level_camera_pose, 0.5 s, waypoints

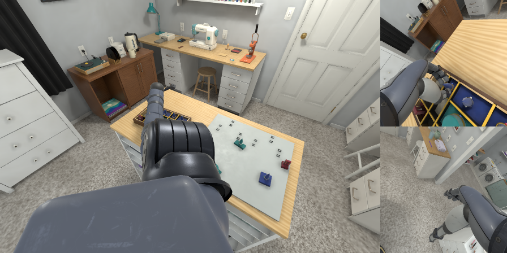R 459 249 -108, 0 100 0, 98 0 19, 96, tips 15 -12 123, 21 106 124, 4 106 125, -13 107 122, -28 104 102. L -214 623 773, 0 100 1, 54 0 -84, 16, tips 15 -30 124, 24 -62 125, 6 -61 125, -10 -43 56, -22 -42 51. Base. Head 79 46. Camera 1541, 0 72 69, 100 0 0
R615562223500600500598500519096t500500500i500500500m500500500r500500500l500500500 L447656443500600501554500416016t500500500i500500500m500500500r500500500l500500500 B500500500 E500500

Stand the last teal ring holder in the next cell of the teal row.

L466644433500600501530501405020i500497500m500497500r500503508l501503507
